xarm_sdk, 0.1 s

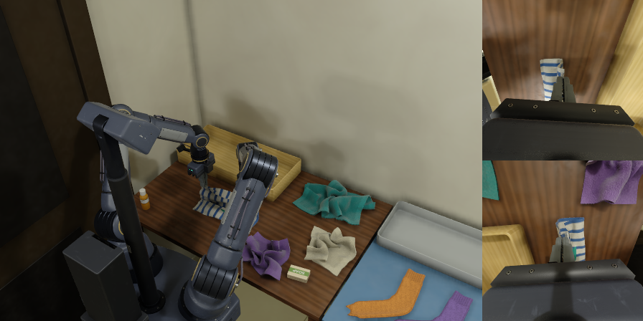R 487 -33 104, 0 0 -100, -100 0 0, 2. L 472 176 101, 0 0 -100, 100 0 0, 2. Base. Camera -607 -828 1376, 62 47 -63, 57 -82 -5
right.set_servo_cartesian([487.5, -32.6, 104.0, 179.9, -0.2, -90.1])
right.set_gripper_position(15)
left.set_servo_cartesian([471.6, 176.4, 100.6, -179.8, 0.2, 90.1])
left.set_gripper_position(13)
base.move(0.0, 0.0, 0.0)

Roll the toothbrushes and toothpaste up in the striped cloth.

right.set_servo_cartesian([485.4, -32.2, 106.3, 179.9, -0.1, -90.1])
right.set_gripper_position(0)
left.set_servo_cartesian([469.5, 176.8, 104.8, -179.7, 0.3, 90.1])
left.set_gripper_position(0)
